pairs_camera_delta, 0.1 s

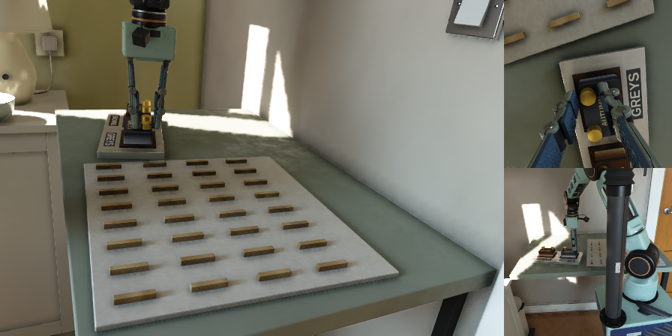R -217 -104 854, -12 92 37, -94 1 -34, 29. Base. Camera 319, 11 -92 -37

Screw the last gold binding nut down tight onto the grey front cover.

position x=+2 y=-1 z=+0 rotation rx=+3.4 ry=-26.1 rz=-10.8
